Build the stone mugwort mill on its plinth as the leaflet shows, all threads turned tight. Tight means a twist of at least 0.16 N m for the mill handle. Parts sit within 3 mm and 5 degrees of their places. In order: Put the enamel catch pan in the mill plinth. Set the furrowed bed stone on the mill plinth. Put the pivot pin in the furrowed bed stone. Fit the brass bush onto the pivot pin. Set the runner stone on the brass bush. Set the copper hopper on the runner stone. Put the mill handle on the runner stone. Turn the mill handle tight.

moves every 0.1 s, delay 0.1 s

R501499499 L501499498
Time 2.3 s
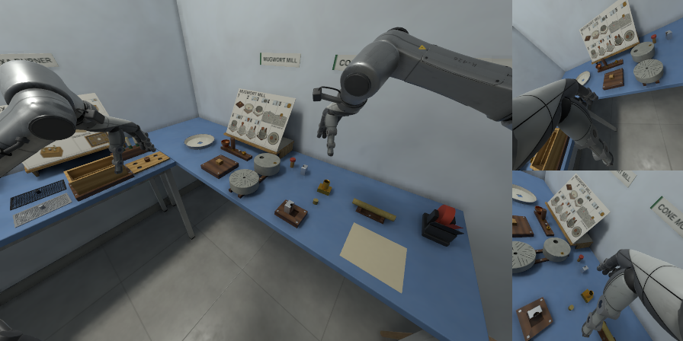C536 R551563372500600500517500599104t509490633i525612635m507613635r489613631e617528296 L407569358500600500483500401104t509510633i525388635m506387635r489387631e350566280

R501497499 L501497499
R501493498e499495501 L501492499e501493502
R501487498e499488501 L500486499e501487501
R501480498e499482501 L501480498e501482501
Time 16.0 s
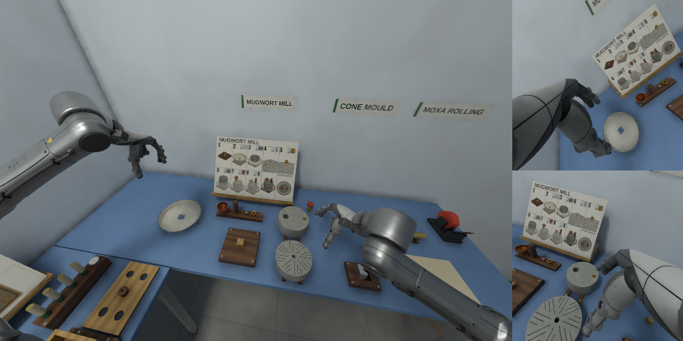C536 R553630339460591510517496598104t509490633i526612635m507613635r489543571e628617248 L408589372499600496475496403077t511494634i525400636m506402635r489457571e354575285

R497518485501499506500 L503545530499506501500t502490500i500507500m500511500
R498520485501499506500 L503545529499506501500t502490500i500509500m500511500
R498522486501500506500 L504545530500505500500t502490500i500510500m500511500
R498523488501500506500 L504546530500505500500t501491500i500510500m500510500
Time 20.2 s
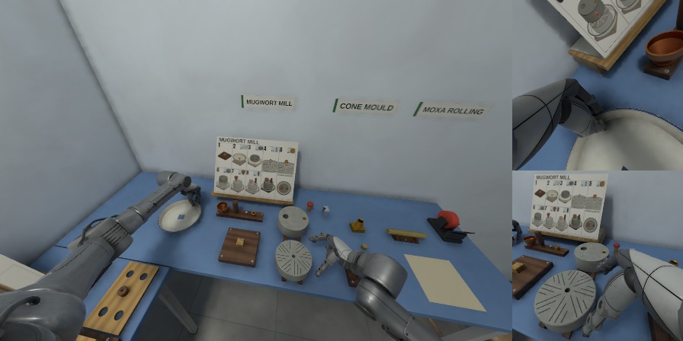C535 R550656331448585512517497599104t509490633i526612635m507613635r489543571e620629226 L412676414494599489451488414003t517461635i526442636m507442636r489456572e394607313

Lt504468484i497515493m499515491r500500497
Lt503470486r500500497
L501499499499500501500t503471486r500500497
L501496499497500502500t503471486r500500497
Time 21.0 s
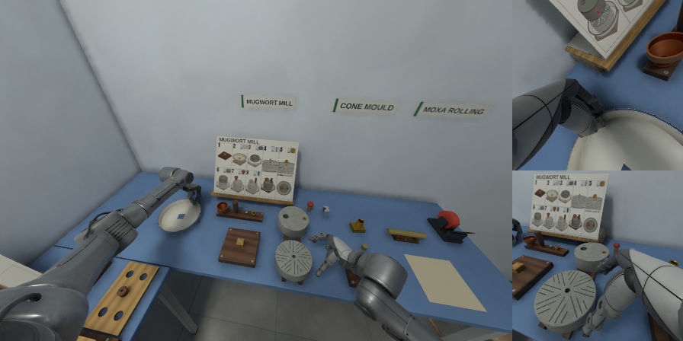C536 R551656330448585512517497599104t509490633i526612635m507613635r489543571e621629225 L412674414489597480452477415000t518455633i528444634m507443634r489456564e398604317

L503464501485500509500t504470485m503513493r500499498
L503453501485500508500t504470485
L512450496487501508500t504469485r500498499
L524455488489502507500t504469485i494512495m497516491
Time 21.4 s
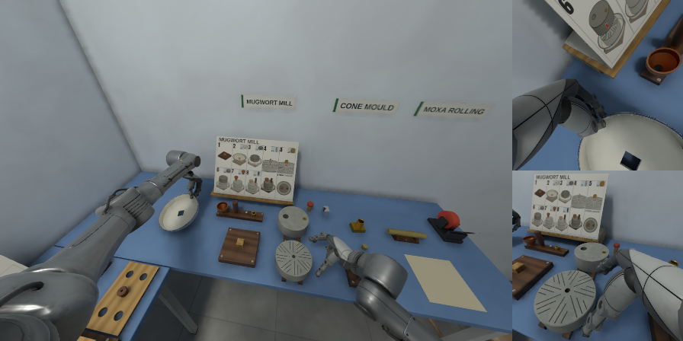C536 R550656330448585512517497599104t509490633i526612635m507613635r489543571e621629225 L413657414477588458457452424000t517457634i528445634m509442635r489454561e410589330

L535467481492502505500t504469485
L543481477496503502500t504468484i496511495
L548491474498503501500t504469484i498514493m502513492
L549494473498503500500t504469485m503511494e502512495
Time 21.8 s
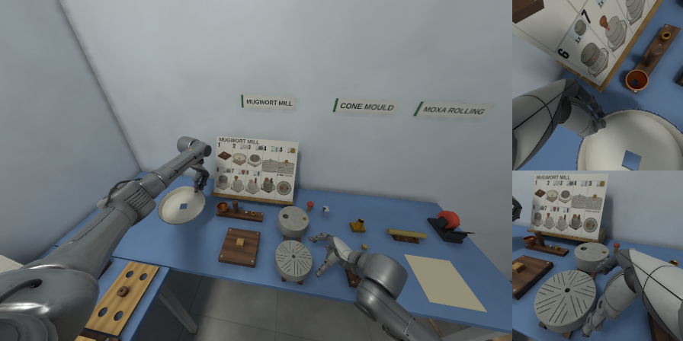C536 R550656330448585512517497599104t509490633i526612635m507613635r489543571e621629225 L428646406470583453457444429000t517457634i525442635m503445633r489453560e407592328

L549495474498503500500t504469484e506508498
L549495474499504500500t504468484i496513494e511510499
L549497473499504500500t504468484e514512499
L548499473498503500500t504468484
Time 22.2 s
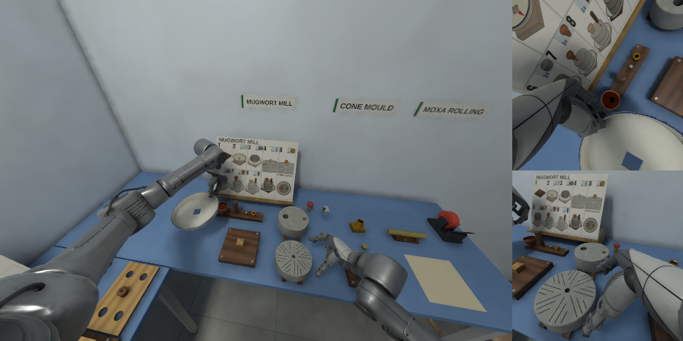C536 R550657330448585512517497599104t509490633i526612635m507613635r489543571e620629225 L449645395467583454453444432000t517457634i527444634m508442635r489453560e409598326

L548501474498503500500t504468484m497514492
L548502474499503500500t504468484
L547503474499503500500t504468484
L547504474498504500500t504468484
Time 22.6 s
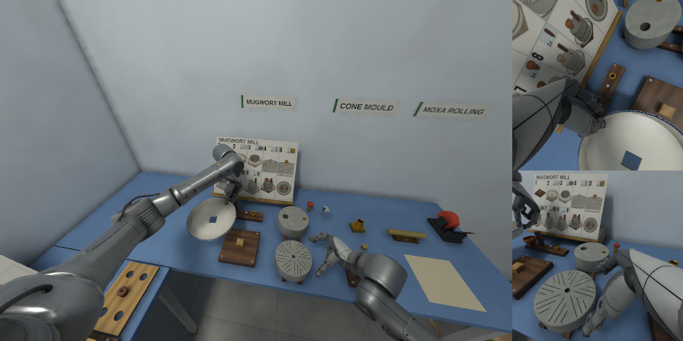C536 R550656330448585512517497599104t509490633i526612635m507613635r489543571e620629225 L469646384465583456450444434000t517457634i527444634m502444634r489453560e417603326

L547505474499504500500t504468484i495514494
L547505474499503500500t504468484
L541508476498503501500t503468484
L533512481t503469484
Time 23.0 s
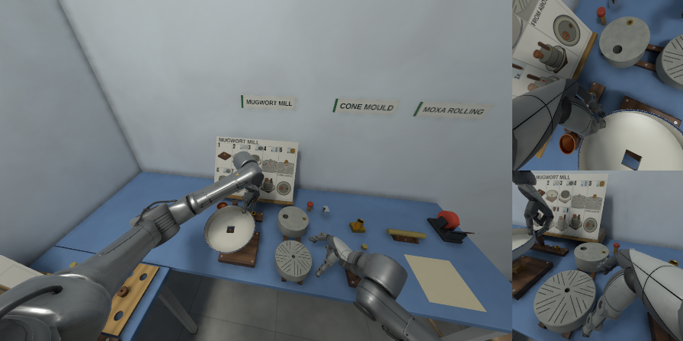C536 R550656330448585512517497599104t509490633i526612635m507613635r489543571e620629225 L489649373463582457447443438000t517456634i525442635m502445633r489453560e428608325

L521515488499502500500t503469484i497516492
L508515494t502469484
L500512498t502469484
L498508499t502468484
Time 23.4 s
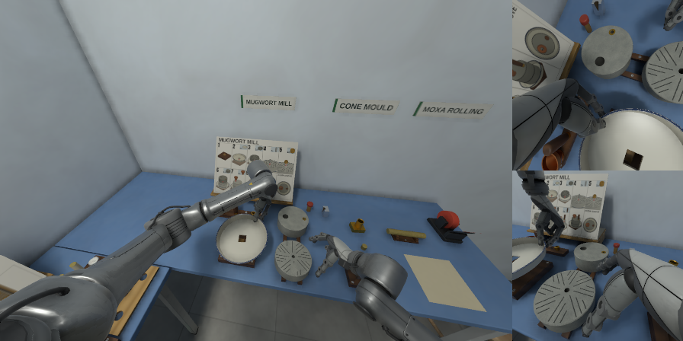C536 R550657330448585512517497599104t509490633i526612635m507613635r489543571e620629225 L497655369461582457445443439000t517457634i527444634m502445633r489453560e432610324

L499503499t502468484
Lt502468484
Lt502468484m503512493
Lt502468484i494515493
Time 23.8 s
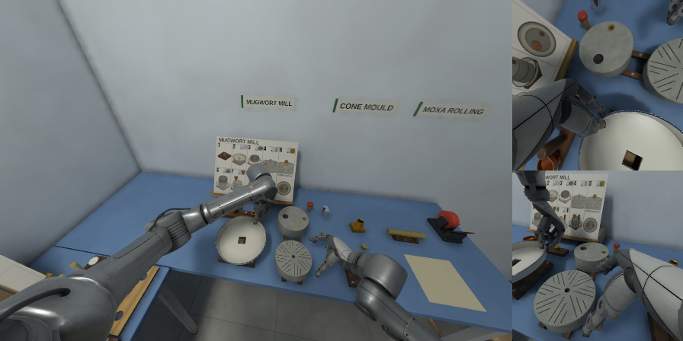C536 R550656330448585512517497599104t509490633i526612635m507613635r489543571e620629225 L497658369462582457445443439000t517457634i527444634m502445633r489453560e432611323

Lt501468484m504513493
Lt501468484
Lt501468484
L498498498t501468484
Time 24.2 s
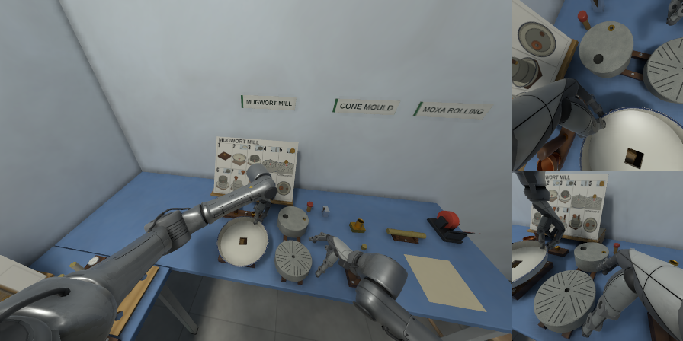C536 R550657330448585512517497599104t509490633i526612635m507613635r489543571e620629225 L497658369462582457445443439000t517457634i524443634m502446633r489453560e432611323

Lt500468484
Lt500468484
Lt500468484
Lt499468484
